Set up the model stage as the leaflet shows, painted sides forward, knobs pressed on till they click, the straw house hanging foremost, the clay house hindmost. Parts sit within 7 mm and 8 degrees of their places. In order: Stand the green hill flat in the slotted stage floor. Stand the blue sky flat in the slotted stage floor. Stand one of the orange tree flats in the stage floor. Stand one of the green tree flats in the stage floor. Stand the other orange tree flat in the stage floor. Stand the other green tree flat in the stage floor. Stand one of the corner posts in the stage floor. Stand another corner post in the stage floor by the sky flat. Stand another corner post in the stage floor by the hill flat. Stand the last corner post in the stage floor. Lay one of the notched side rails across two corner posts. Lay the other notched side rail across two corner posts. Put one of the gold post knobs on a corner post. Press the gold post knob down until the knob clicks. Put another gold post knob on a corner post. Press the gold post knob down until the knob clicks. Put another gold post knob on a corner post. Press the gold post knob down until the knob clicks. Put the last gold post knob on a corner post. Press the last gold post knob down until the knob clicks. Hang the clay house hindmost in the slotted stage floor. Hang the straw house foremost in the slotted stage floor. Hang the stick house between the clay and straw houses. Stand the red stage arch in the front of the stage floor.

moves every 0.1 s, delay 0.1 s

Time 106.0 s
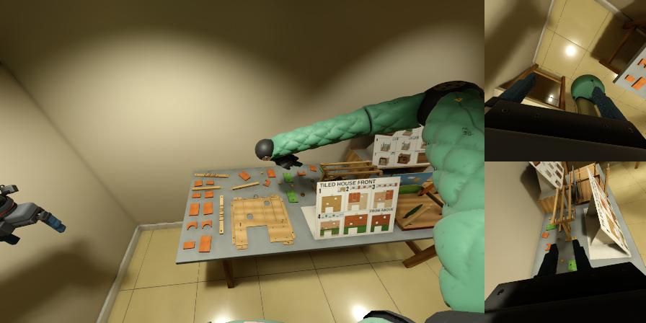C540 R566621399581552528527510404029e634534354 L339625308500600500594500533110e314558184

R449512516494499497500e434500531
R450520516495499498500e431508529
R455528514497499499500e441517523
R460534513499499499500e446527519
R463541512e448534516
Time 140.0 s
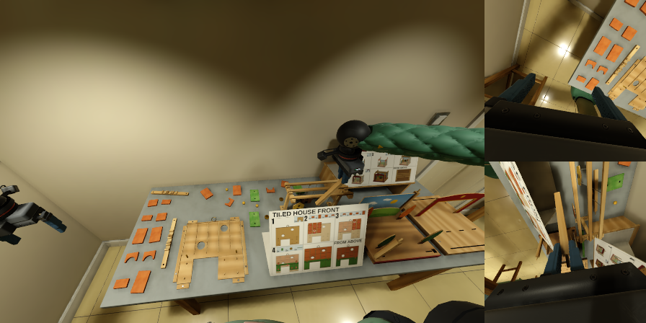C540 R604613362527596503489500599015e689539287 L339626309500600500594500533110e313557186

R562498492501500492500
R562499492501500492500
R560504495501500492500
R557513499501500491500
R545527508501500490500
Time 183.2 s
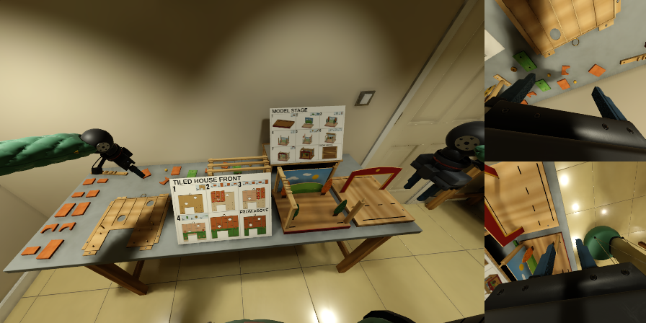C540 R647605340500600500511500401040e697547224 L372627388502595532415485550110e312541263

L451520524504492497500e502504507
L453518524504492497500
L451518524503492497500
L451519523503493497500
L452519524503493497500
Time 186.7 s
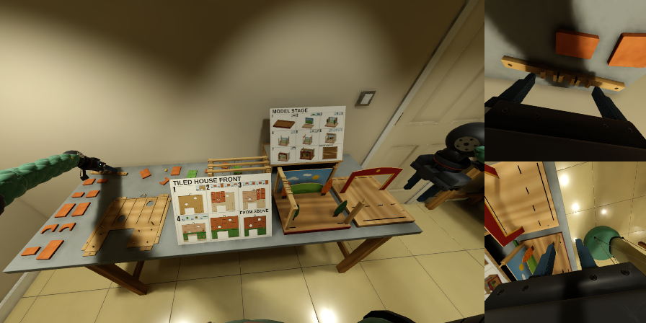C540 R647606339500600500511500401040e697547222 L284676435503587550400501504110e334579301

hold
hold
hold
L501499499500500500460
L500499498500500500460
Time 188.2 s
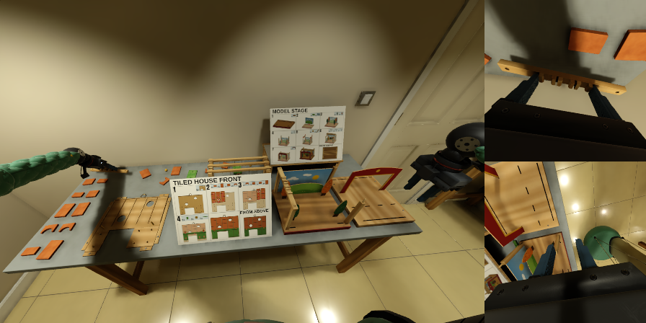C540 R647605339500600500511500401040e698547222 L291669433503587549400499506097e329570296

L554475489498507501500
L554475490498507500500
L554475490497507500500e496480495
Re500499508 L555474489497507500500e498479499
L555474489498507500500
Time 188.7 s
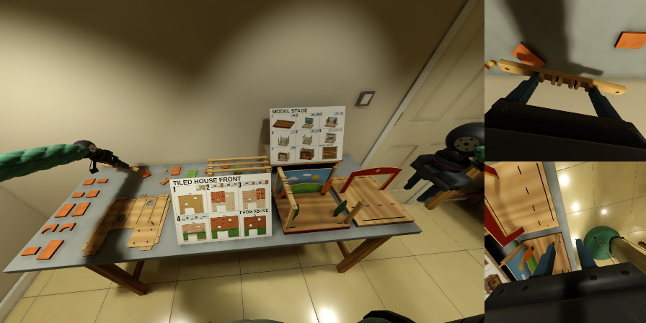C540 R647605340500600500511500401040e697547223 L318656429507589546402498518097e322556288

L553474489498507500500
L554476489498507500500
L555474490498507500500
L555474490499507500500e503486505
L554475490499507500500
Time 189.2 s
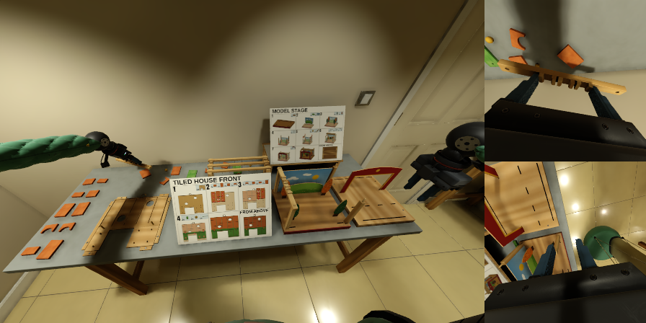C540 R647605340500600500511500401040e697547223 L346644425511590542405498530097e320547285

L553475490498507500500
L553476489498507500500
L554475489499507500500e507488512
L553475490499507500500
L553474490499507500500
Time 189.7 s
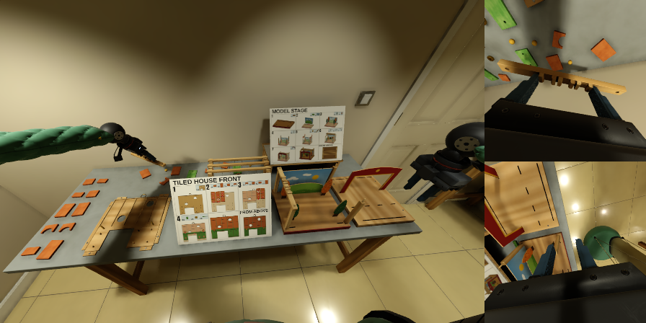C540 R647606340500600500511500401040e697547223 L373632420515591539409498541097e321541287

L554475489498507500500
L553475489499507500500e512488519
L552476489499507500500e514486521
L551475489499507500500e514486520
L553475489499507500500e516490523
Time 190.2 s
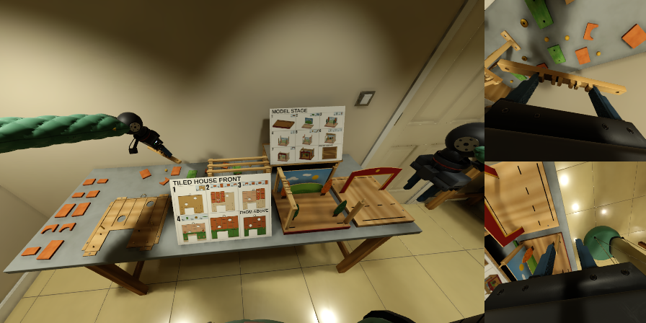C540 R647606340500600500511500401040e697547223 L401620416519592535415498552097e325534293

L542479491499505499500e513491518
L521490494
L504497498500501499500
hold
hold
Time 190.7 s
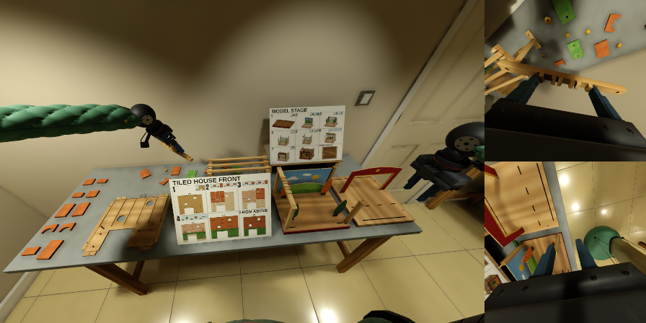C540 R647606340500600500511500401040e696547223 L417612413522592532419499558097e328530299

L520489495500503500500
L542480491500505500500
L555474489500507500500e522485526
L555475489499507500500
L553478489499507500500
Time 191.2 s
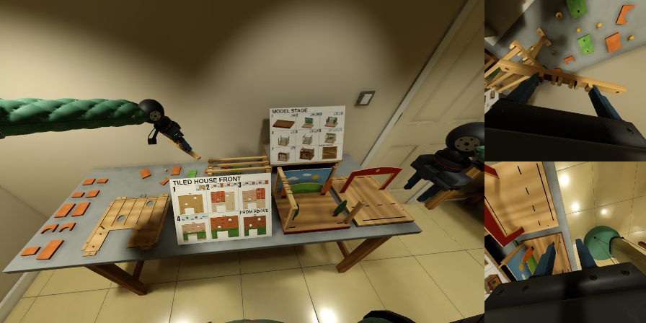C540 R647605340500600500511500401040e697547223 L432606410524592531422499563097e334526304

L555481488499507499500
L556486488500507499500e529490530
L555492488500507499500e531492531
L558497488500507499500e534495533
L559501488500507499500e535500533
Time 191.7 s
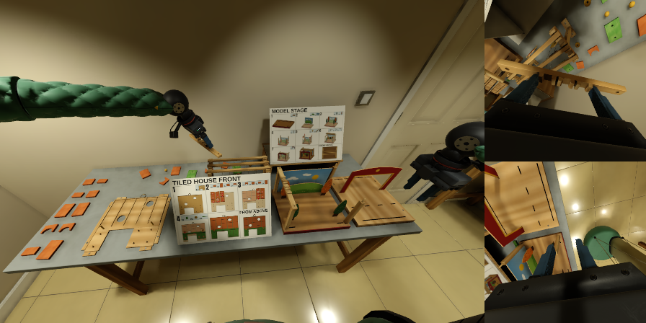C540 R646606340500600500511500401040e697547223 L460599406528592526431500572097e345520317

L558504488500507499500e538500533
L558505488500507499500e538502532
L555505489500507499500e539505531
L555506488500507498500e541506530
L556506488501507498500e543506529
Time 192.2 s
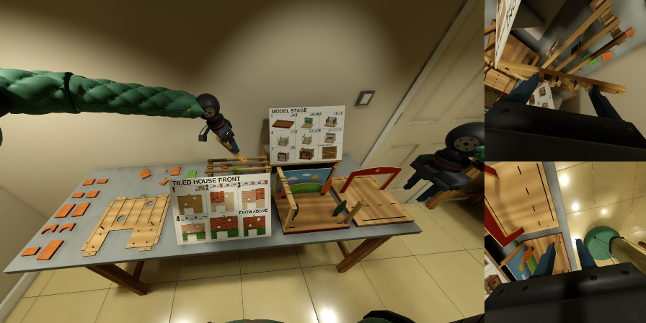C540 R646606339500600500511500401040e696547223 L490601401532592522440501580097e362520332

L558505488501507498500e547506529
L557505488500507499500
L558505488500507499500
L557506488501507498500
L556505488501507498500e548508521
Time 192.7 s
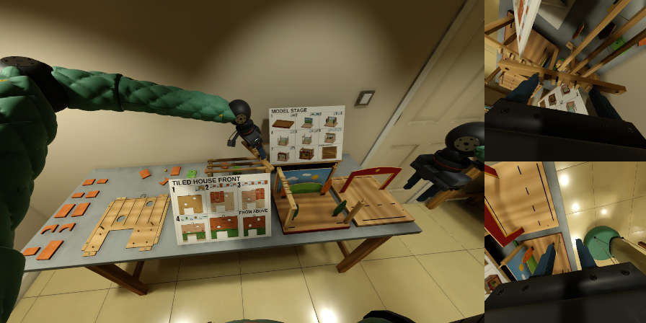C540 R646606339500600500511500401040e696547223 L520605396536592518451502587097e384522346

L557505488501507498500
L557504488501506499500
L556505488501506498500
L557505488501507498500e555515515
L556506488501507498500e553513512
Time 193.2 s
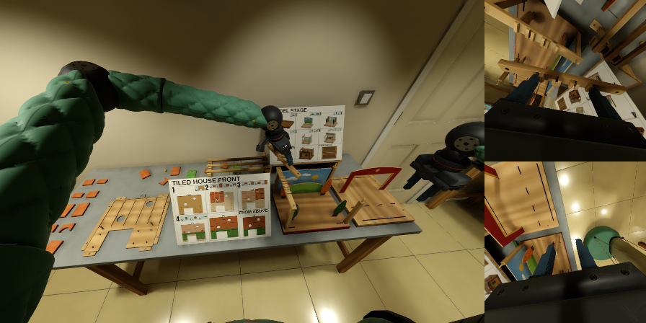C540 R646606339500600500511500401040e696547223 L549608391540590515461502592097e407526355

L558505488501507498500
L557505488501506498500
L555504488501506498500
L556505488501507498500
L557505488502507498500
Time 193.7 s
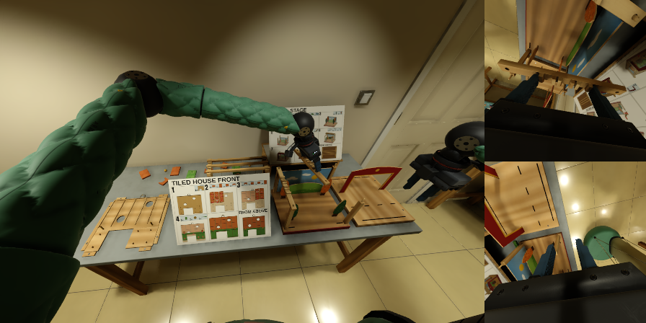C540 R645606339500600500511500401040e695547223 L578612386544589510472502596097e432532360

L556505488502506497500e556519499
L557505488502506497500e557518496
L556505489501506498500
L554506489501506498500
L541511491501505498500
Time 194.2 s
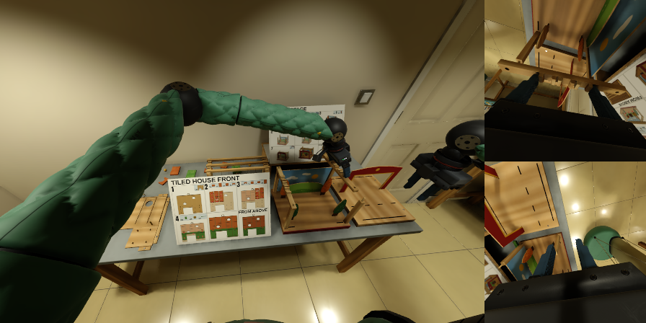C540 R645605339500600500511500401040e695547223 L608615381548588507484501599097e459538359

L523516494
L509512497501501499500
hold
hold
hold
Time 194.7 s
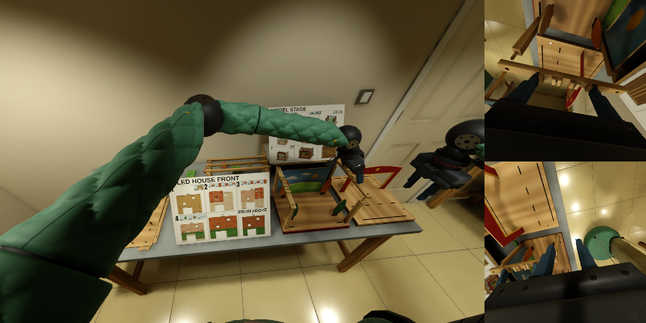C540 R644605339500600500511500401040e695547223 L620621379550587505489500599097e470545357

hold
hold
L498499499
L497498498
hold
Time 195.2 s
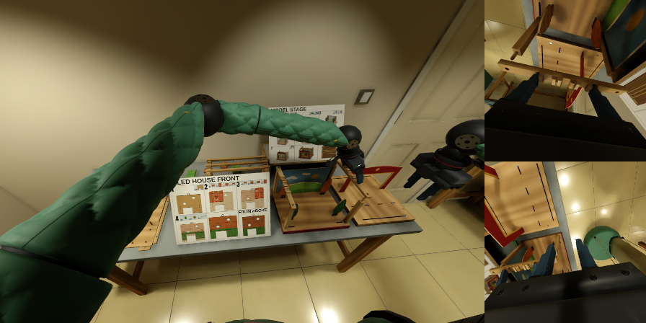C540 R645605339500600500511500401040e695547223 L620621379549587505489500599097e470545358

hold
hold
hold
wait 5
L498502498500500499500
L499505498
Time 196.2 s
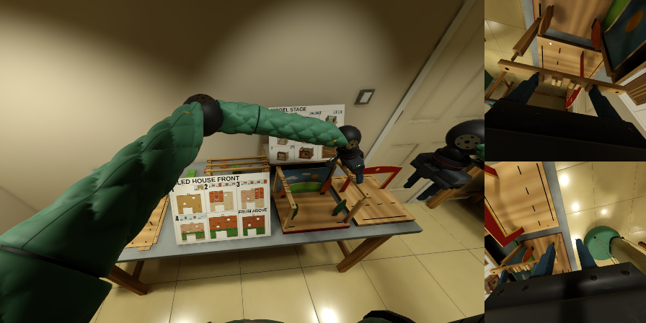C540 R645605339500600500511500401040e695547223 L620621378550587505489500599097e470544358

L499506498
L499504498
L499503499
L499503499
L499504498
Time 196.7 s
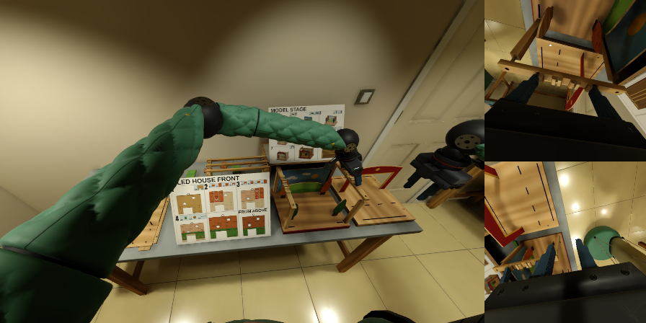C540 R645605339500600500511500401040e695547223 L620624378550586505489500599097e470546358

L499504498
hold
hold
hold
hold
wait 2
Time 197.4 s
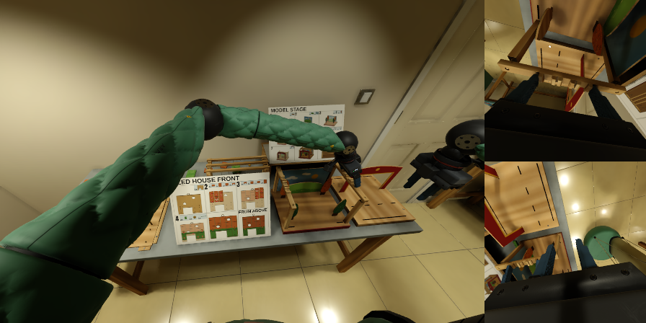C540 R645605339500600500511500401040e695547223 L620626378550586505489500599097e470548358

L498497499
hold
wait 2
L499504498
L499508498
L499506498
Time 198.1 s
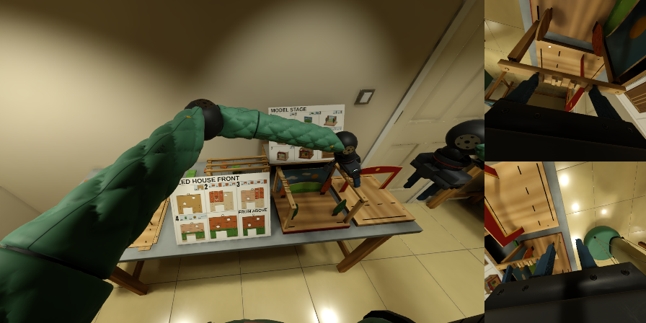C540 R645605339500600500511500401040e695547223 L620627378550586505489500599097e470548358

L499501499500500500513
hold
hold
hold
L497496499
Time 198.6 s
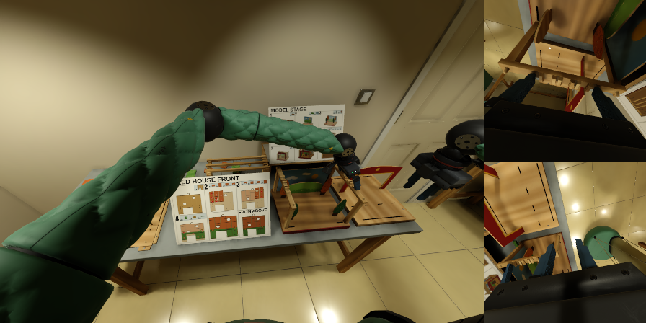C540 R645605339500600500511500401040e695547223 L620628378550586505489501599110e470549358

L491486499
L482476499
L467472502500500501500
L455475505500500502460
L446476509500500503460
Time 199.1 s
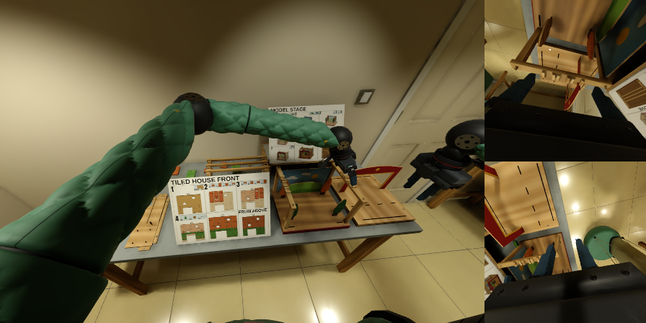C540 R645605339500600500511500401040e695547223 L611620379549587505489500599110e462544359

L444477510499500504460
L444477510499500504460e459486502
L444477510499500504466e458485500
L444478509499501504500
L444478510499501504500
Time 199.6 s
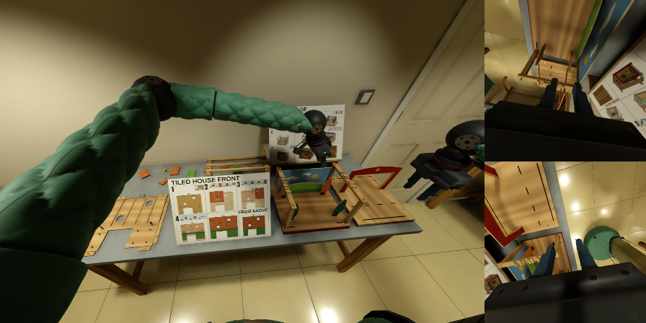C540 R645605339500600500511500401040e695547223 L583609384544590505489500599030e439534360

L444477510500500504500
L444477509500500504500
L443477509499500504500e460487492
L444479509499500504500
L444478510500500504500
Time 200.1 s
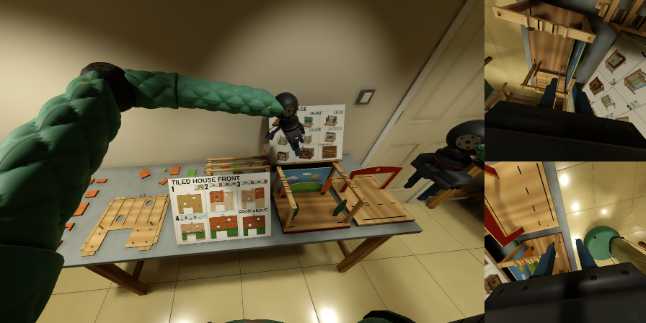C540 R645604339500600500511500401040e696547223 L555598389539592504489501599030e414526356

L444478510500500504500
L444478510499500504500
L448479509499500504500
L467486505
L487494501
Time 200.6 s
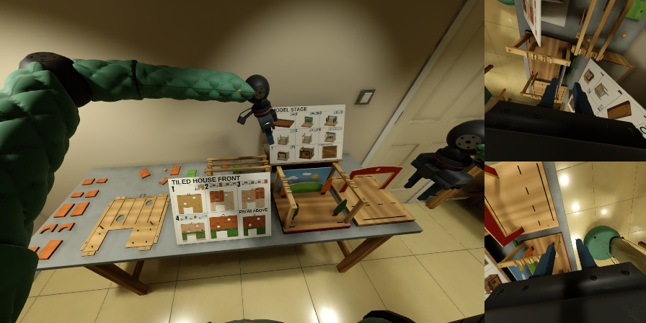C540 R646604339500600500511500401040e696547223 L528588394533594503489500599030e393520349

hold
L501499499
hold
hold
L475492503500500501500e489497495
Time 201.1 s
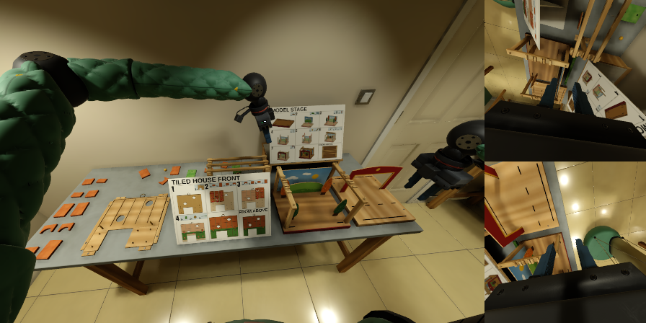C540 R646605339500600500511500401040e696547222 L527587394532595503489500599030e391519348

L453488508500500503500e474495488
L439492511500500504500e466500485
L441505508499501504500e470507487
L445518509499500504500e474511489
L450527509500500504500
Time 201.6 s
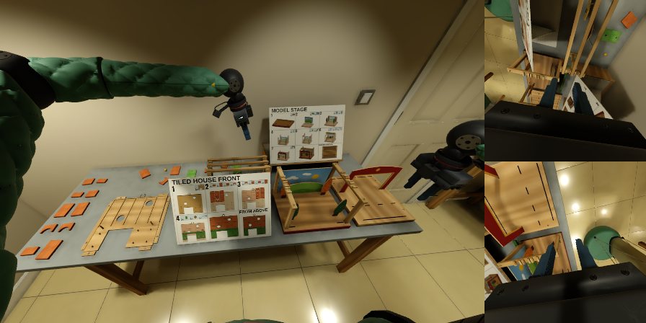C540 R646604339500600500511500401040e696547223 L503587398527596502490500599030e377518341

L452533508500500504500
L452534508500500504500
L453535508500500504500
L452536508500500504500e483518492
L453535507499500504500e485514492
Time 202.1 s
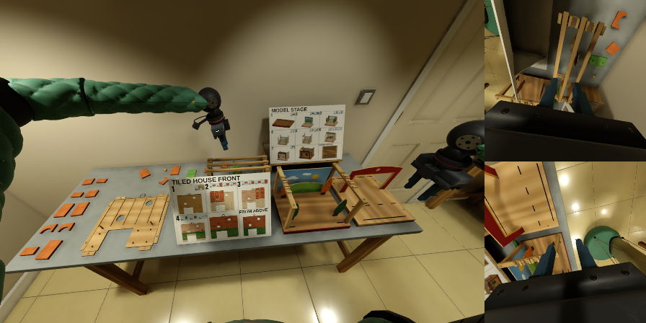C540 R646605339500600500511500401040e696547222 L479605403521598502489500599030e363527334

L454534507500500503500
L454536507500500503500
L453535508500500504500
L453535508500500504500
L453536508500500504500e492516495
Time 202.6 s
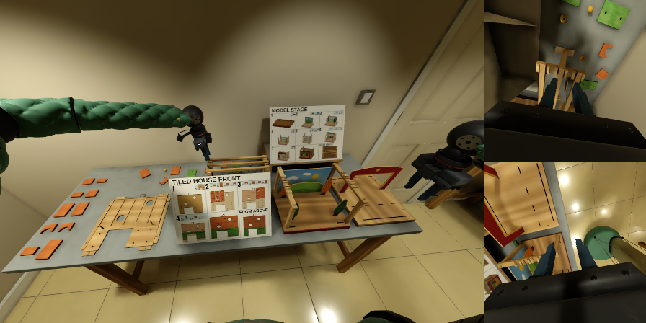C540 R646605339500600500511500401040e696547223 L455624407515599501489501599030e354535328

L453536507500500504500e491516494
L453536507500500504500e493515495
L452536507500500504500
L453535508500500503500
L454534508500500503500
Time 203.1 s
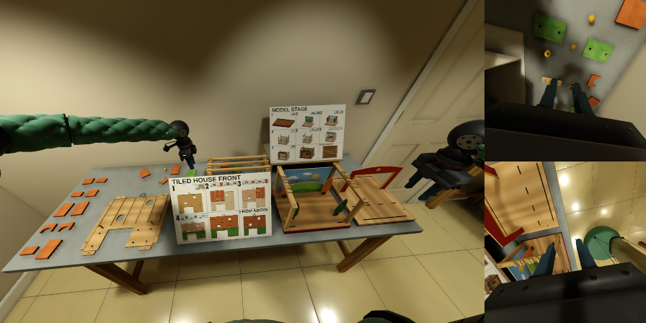C540 R646604339500600500511500401040e697547222 L431642411508600500490501599030e347542323

L453536508500500504500
L454535508500500504500e500515500
L453535508500499504500
L458532507500500503500
L465527505501500503500
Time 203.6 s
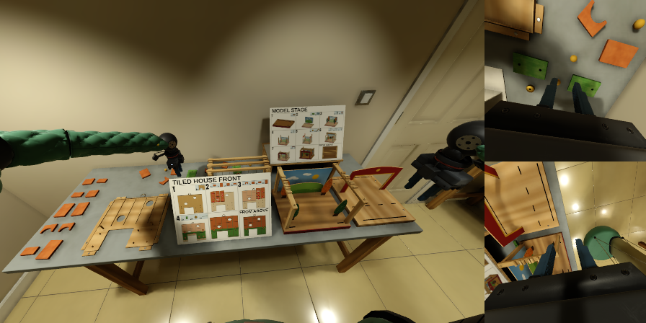C540 R647605339500600500511500401040e697547222 L408662415502600499489501599030e344550320

L479514503501500502500
L491504500
hold
hold
hold
